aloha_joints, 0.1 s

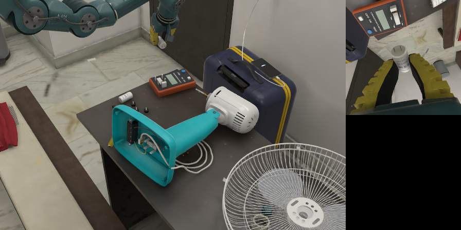R joints -9 26 24 47 24 -88 -70, 527 120 974, 7 43 -90, -98 18 0, 19. Torso joints 465. Base. Camera -161 -921 1764, 43 60 -68, 81 -58 0
[-0.149, 0.456, 0.422, 0.812, 0.422, -1.544, -1.224, 0.21, 0.465, 0.000, 0.000, 0.000]

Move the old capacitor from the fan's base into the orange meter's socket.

[-0.149, 0.452, 0.428, 0.813, 0.422, -1.547, -1.222, 0.09, 0.438, 0.000, 0.000, 0.000]
